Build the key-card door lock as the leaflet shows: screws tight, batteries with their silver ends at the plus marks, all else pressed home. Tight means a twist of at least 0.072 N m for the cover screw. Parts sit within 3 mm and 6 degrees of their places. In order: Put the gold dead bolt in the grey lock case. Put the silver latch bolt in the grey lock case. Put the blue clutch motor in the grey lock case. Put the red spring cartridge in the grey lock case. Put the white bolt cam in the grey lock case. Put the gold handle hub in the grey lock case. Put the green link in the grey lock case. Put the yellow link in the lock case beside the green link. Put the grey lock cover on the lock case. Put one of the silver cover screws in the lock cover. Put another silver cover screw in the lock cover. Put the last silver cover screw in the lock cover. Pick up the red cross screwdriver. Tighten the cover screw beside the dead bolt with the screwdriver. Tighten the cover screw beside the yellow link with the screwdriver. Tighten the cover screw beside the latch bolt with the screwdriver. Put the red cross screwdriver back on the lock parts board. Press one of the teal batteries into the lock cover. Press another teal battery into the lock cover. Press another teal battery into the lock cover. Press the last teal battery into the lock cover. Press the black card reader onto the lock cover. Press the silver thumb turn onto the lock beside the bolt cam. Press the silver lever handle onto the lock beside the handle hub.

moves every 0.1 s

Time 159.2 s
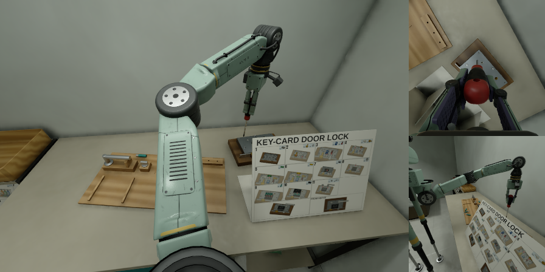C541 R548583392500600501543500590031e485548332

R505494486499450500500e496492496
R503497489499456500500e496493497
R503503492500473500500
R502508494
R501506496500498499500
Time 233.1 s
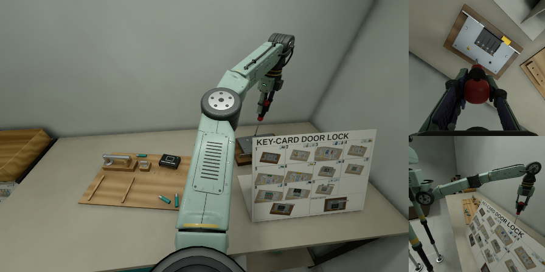C541 R563590403500600500428500431031e510551334

hold
R500502499501497500500
R500500499501494500500
R500495500500495500500
R501488499500497500500
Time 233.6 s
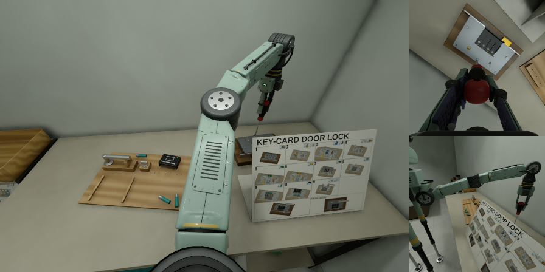C541 R563590403500600500432500427031e510551334

R505479497500496500500e512487494
R508475495500491500500
R508481495500476500500
R506492496500460500500
R505498497500451500500
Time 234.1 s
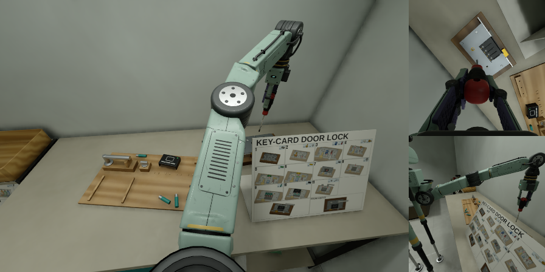C541 R566581401500600500461500408031e515547331

R506499496500450500500e504497499
R508499495500449500500e504496498
R509498495500448500500e504497497
R510499494500447500500e504498498
R510499493500448500500e503498499
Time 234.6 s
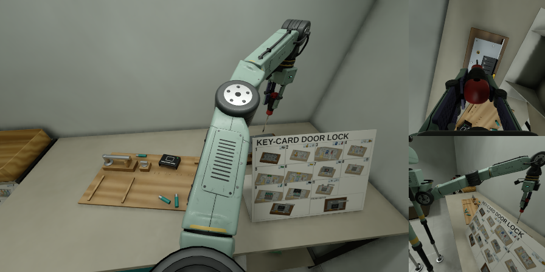C541 R571580398500600500551500414031e517545330

R510499493500448500500e503498498
R510499494500449500500e504498497
R511500494500448500500e505498497
R511500494500447500500
R509499493500447499500
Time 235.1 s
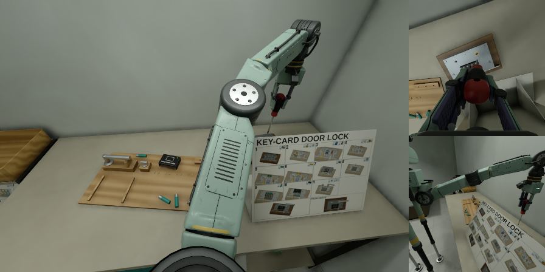C541 R576580395499600500600501492031e520545329

R508499493500448499500
R510499494500447500500
R511500494500447500500e508497497
R511500494500448500500e506495496
R510499494500447500500e505496496
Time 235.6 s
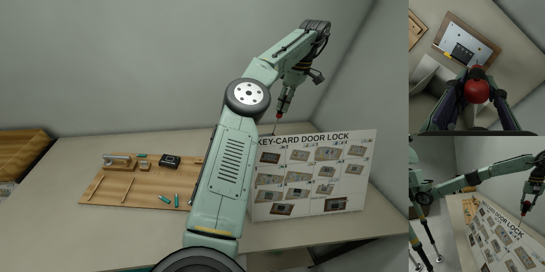C541 R581580391500600500564500577031e522543328

R508499495500449500500e504498498
R507500496500450500500e502499498
R507502496500454500500e503499498
R507504496500461500500
R505508496500478500500
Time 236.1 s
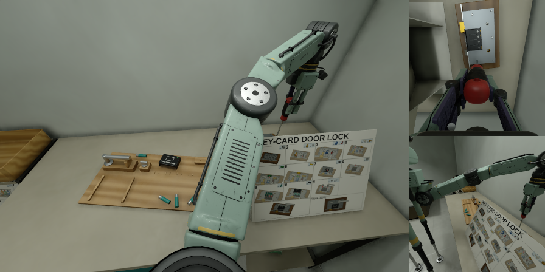C541 R585581389500600500485500599031e524543327

R504511497
R502508498
R501502499500500500500
hold
hold
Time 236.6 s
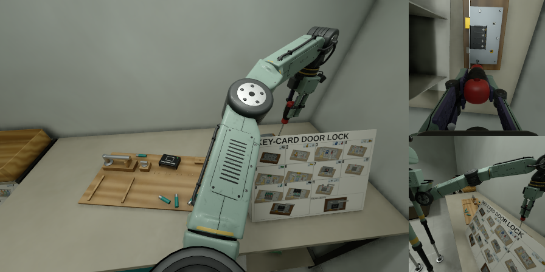C541 R587584388500600500478500598031e522544328

R502503501
R504506503
R505508504
R506509504
R504508503
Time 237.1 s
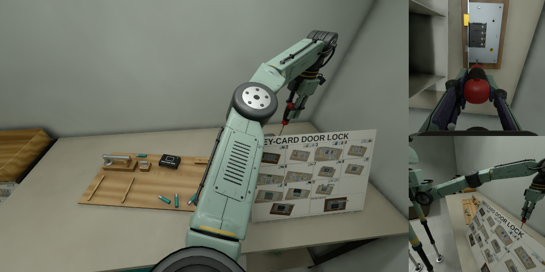C541 R588587390500600500478500598031e526546328

R502506501
R500505500
R500504500500504500500
R501503500500524500500
R501502499500547500500e496501500
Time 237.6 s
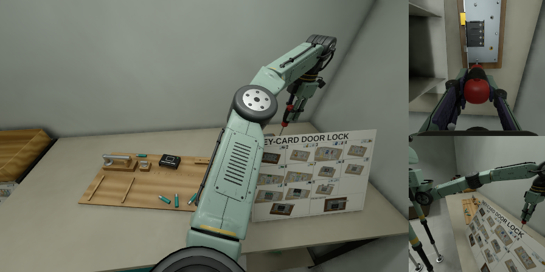C541 R589589390500600500492500600031e526548329

R499502499500560499500
R498502499500562499500
R500502499500562500500e495501501
R499502499500561500500
R499502500500561500500
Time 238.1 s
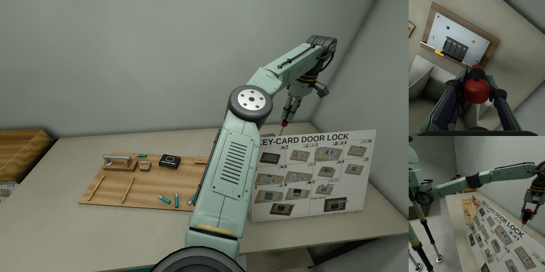C541 R588589389499600500585501552031e524548330

R497501500500562499500e494502503
R497501500500563499500
R499501501500561500500e497501500
R499501502500562500500
R499501502500561500500
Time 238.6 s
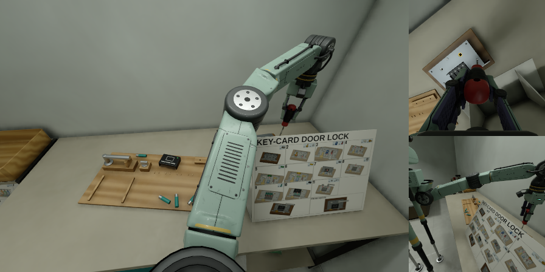C541 R587589389500600500584500446031e522549330

R500501501500563500500e499501500
R500501502500562500500
R500501502500561500500
R499501502500562499500
R499501502500563499500e501502501
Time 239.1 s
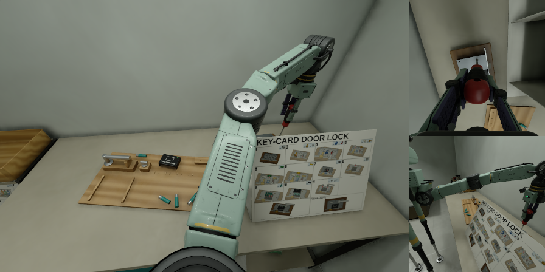C541 R587589390500600500488500401031e523551331

R502501503499562500500
R502501502500561500500e506500500
R502501502500562500500
R501501501500562499500
R503501501500557500500
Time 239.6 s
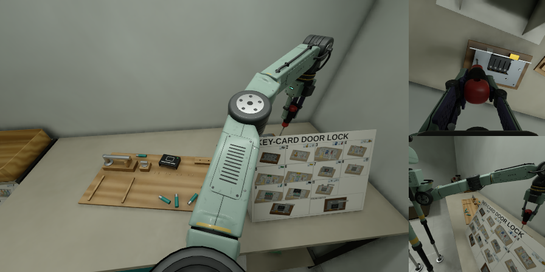C541 R588589391500600500405500468031e525552330

R502501501500537500500
hold
hold
hold
hold
R500498500
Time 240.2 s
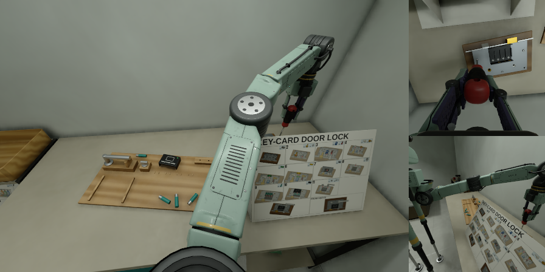C541 R588589391500600499400500501031e527552330

R500496499501496500500e497494499
R499495499501475500500e496494499
R498497499501452500500e496496501
R497499500500441499500
R498500499500438500500
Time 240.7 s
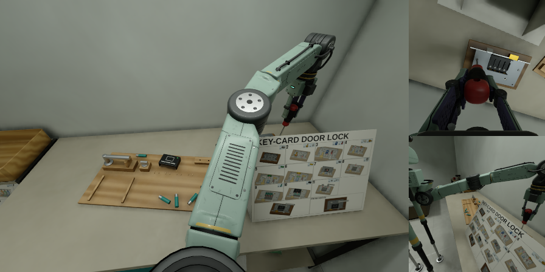C541 R587588391500600500416500446031e524550330

R498500499499439500500e498498500
R499500499499438500500
R499499499500438500500
R500500497500438500500e496497500
R500500497500438500500
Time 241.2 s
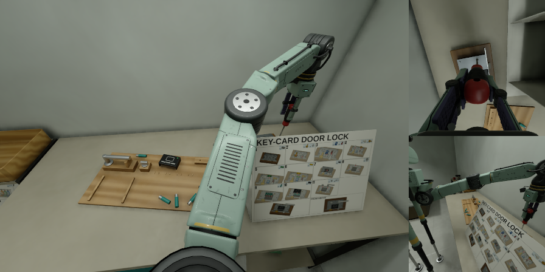C541 R587589390500600500511500401031e523550330

R500499498500438500500
R501500498500438500500e500497499
R502500498500438500500
R502499499500438500500
R502499499500439500500e501497498
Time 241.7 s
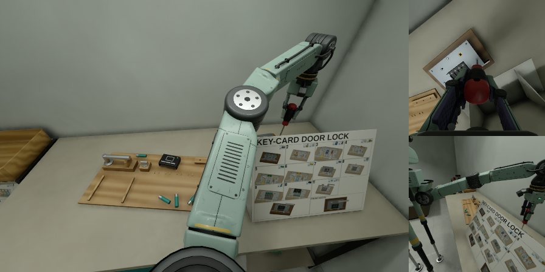C541 R588588389500600500594500466031e523549330

R502500500500437500500
R502500500500439500500
R503500500500438500500e503498497
R502500502500439500500
R501499502500437500500
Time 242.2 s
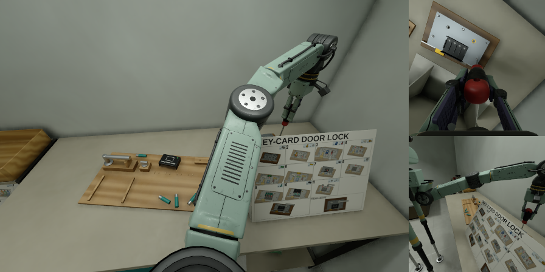C541 R589588389500600500571500571031e525548329

R500500502500438500500e501499498
R500500501501439500500
R500500500501443500500
R500503501500464500500
R500505502499491500500e501500498
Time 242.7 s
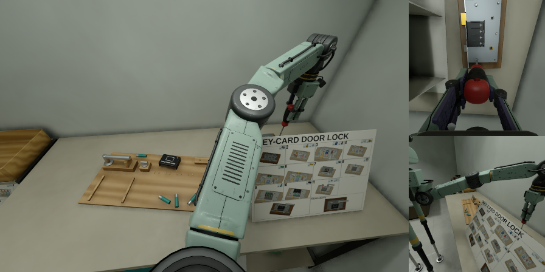C541 R589589390500600500480500598031e525548329

R500504500500523500500e498498500
R500502498501548500500e496499502
R500502499500559500500
R499502498500561500500
R499502499500562500500e494502502
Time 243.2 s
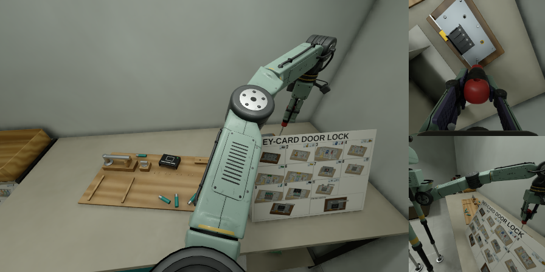C541 R589589389500600500553500585031e524548329

R499502499500563500500
R499502501499563500500
R498502500500562500500e496502502
R498502500500562500500
R499502500500563500500
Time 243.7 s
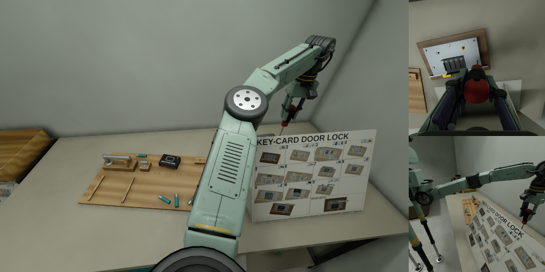C541 R588589389500600500599500488031e522549330

R499502501500562500500e498502501
R499502501500561500500
R498502503499562499500
R499502503499562500500e501502500
R500502502500563500500
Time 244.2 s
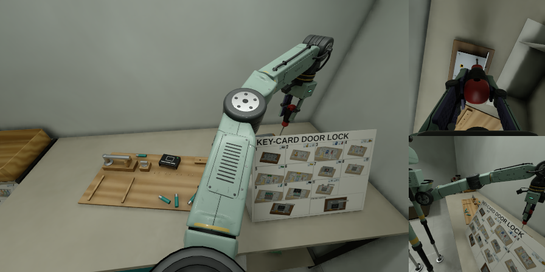C541 R587589390500600500531500405031e522550331

R501502502500561500500
R501502502500561500500
R501502501500562500500e502501500
R502502501500561500500
R501502501500562500500
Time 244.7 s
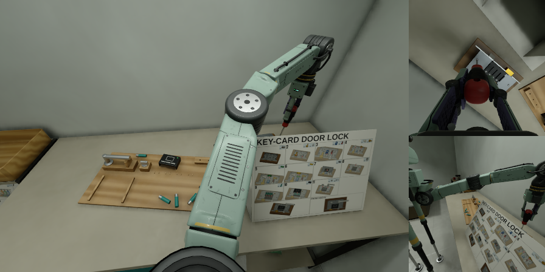C541 R587589391500600500428500430031e524551331

R502501501500562500500e503501500
R502501502499559500500
R501501500500538500500
hold
hold
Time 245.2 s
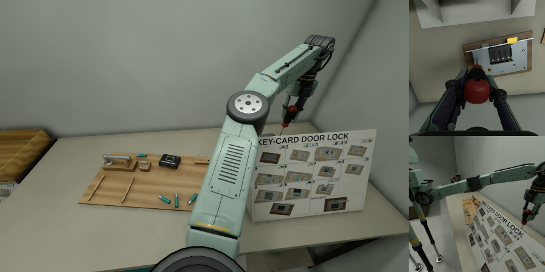C541 R588589391500600501400500501031e524552331

R500501502499500500500
hold
hold
R500498500
R500496501500496500500
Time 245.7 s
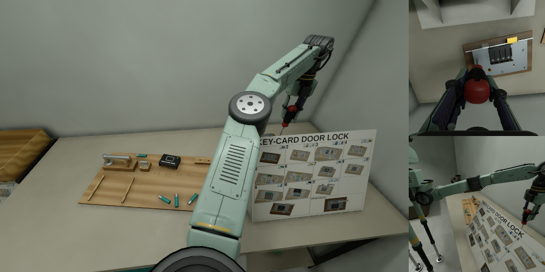C541 R588589391500600499400500501031e526552330

R499496499501475500500
R498497498501452500500e494495501
R497499499500441500500
R498499500499438500500
R499500498500439500500e497497502
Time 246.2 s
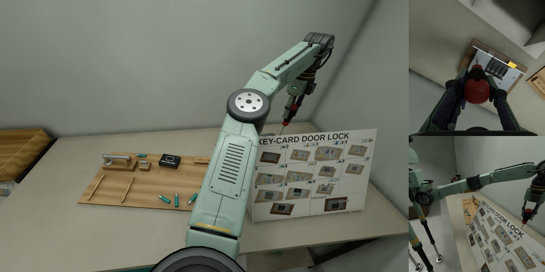C541 R587588391500600500429500429031e524550330

R499500498500438500500
R499499498500439500500
R500500498499438500500e499497499
R500500497500438500500
R500499498500438500500
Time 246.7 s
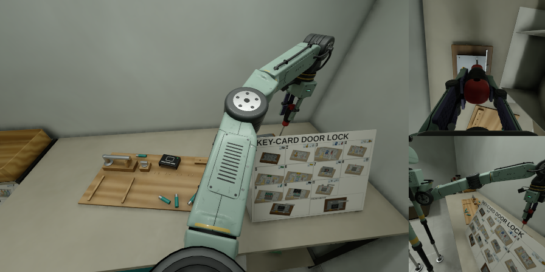C541 R587589390500600500533500406031e522549330

R501500498500438500500e500498499
R502500498500439500500
R502500499500439500500
R502500500500438500500e503498498
R502500500500437500500
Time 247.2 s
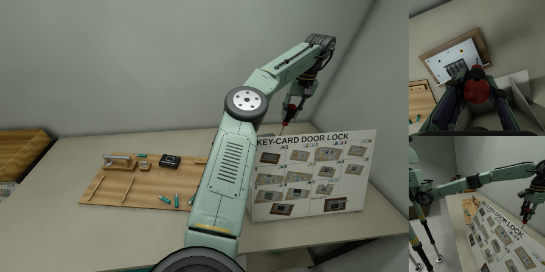C541 R588589389500600500599500488031e523549330

R502499500500438500500
R502499501500439500500e503497497
R502500502500438500500
R502499500501438500500
R501500500501438500500
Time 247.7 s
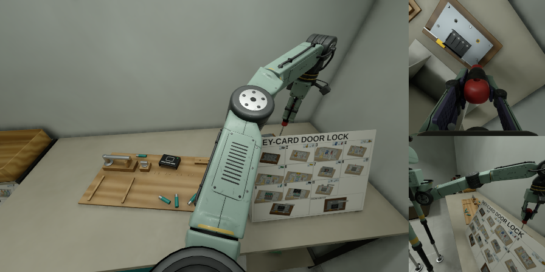C541 R589589389500600500552500585031e524548329

R500500503500439500500e503497496
R501500502500443500500
R500502502500464500500
R500505500500491500500
R500505499500522500500
